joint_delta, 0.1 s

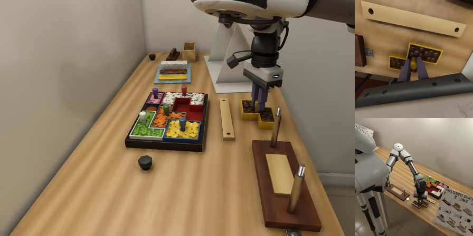R joints -37 104 104 140 -89 -70 -141, 508 -154 43, 0 0 -100, 64 -77 0, 17. Torso joints 676. Base. Camera 469 554 407, 33 -80 -51, -93 -36 -4

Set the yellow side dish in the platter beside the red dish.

R492509474503475491507483 B500500500
